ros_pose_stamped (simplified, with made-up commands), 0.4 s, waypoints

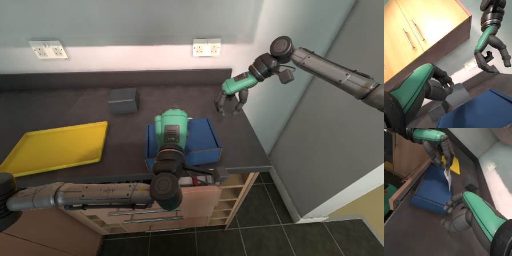R 523 -166 136, 0 4 -100, 13 99 3, 24, tips 15 28 124, 24 66 125, 7 66 125, -10 40 67, -22 39 59. L 461 -6 167, 86 -8 -51, -51 1 -86, 0, tips 15 -41 123, 24 -52 125, 5 -51 125, -10 -43 56, -22 -42 51. Base. Head -5 39. Camera 114 -7 454, 73 -6 -69, -8 -100 1
right_pose: {position: {x: 0.5227, y: -0.1661, z: 0.1360}, orientation: {x: -0.065, y: -0.998, z: -0.017, w: 0.002}}
right_gripper: {position: 0.0236}
right_thumb: {thumb_x: 0.0152, thumb_y: 0.0275, thumb_z: 0.1242}
right_index: {index_x: 0.0238, index_y: 0.0660, index_z: 0.1251}
right_middle: {middle_x: 0.0065, middle_y: 0.0663, middle_z: 0.1253}
right_ring: {ring_x: -0.0100, ring_y: 0.0401, ring_z: 0.0666}
right_little: {little_x: -0.0216, little_y: 0.0391, little_z: 0.0592}
left_pose: {position: {x: 0.4607, y: -0.0059, z: 0.1673}, orientation: {x: -0.594, y: 0.632, z: -0.374, w: 0.328}}
left_gripper: {position: 0.0000}
left_thumb: {thumb_x: 0.0148, thumb_y: -0.0415, thumb_z: 0.1234}
left_index: {index_x: 0.0239, index_y: -0.0522, index_z: 0.1248}
left_middle: {middle_x: 0.0050, middle_y: -0.0510, middle_z: 0.1249}
left_ring: {ring_x: -0.0101, ring_y: -0.0433, ring_z: 0.0559}
left_little: {little_x: -0.0219, little_y: -0.0415, little_z: 0.0511}
base: {forward: 0.0000, left: 0.0000, turn_left: 0.000}
head: {pan: -0.080, tilt: 0.688}

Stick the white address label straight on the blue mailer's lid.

right_pose: {position: {x: 0.5200, y: -0.1502, z: 0.1381}, orientation: {x: -0.065, y: -0.998, z: -0.017, w: 0.002}}
right_gripper: {position: 0.0237}
right_thumb: {thumb_x: 0.0153, thumb_y: 0.0275, thumb_z: 0.1242}
right_index: {index_x: 0.0238, index_y: 0.0668, index_z: 0.1253}
right_middle: {middle_x: 0.0066, middle_y: 0.0663, middle_z: 0.1253}
right_ring: {ring_x: -0.0100, ring_y: 0.0403, ring_z: 0.0666}
right_little: {little_x: -0.0214, little_y: 0.0391, little_z: 0.0591}
left_pose: {position: {x: 0.4532, y: -0.0070, z: 0.1513}, orientation: {x: -0.594, y: 0.632, z: -0.374, w: 0.328}}
left_thumb: {thumb_x: 0.0150, thumb_y: -0.0579, thumb_z: 0.1164}
left_index: {index_x: 0.0208, index_y: -0.0437, index_z: 0.1209}
left_middle: {middle_x: 0.0050, middle_y: -0.0422, middle_z: 0.1200}
left_ring: {ring_x: -0.0104, ring_y: -0.0428, ring_z: 0.0560}
left_little: {little_x: -0.0215, little_y: -0.0415, little_z: 0.0511}
base: {forward: -0.0001, left: 0.0000, turn_left: 0.000}
